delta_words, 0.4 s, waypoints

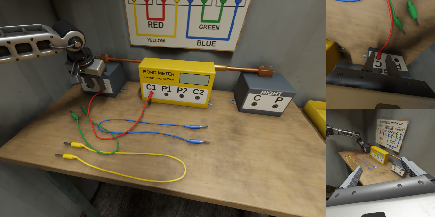R 367 67 42, -54 13 83, 75 -36 55, 110. L -253 312 497, -3 94 34, -98 -9 16, 32. Base. Head 18 41. Camera 397, 0 65 76, 100 0 0

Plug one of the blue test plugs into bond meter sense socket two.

R left 17 down 138 away 59 tipaway 0 L left 26 up 58 near 113 tipaway 2 ccw 20 tipright 3 E501500
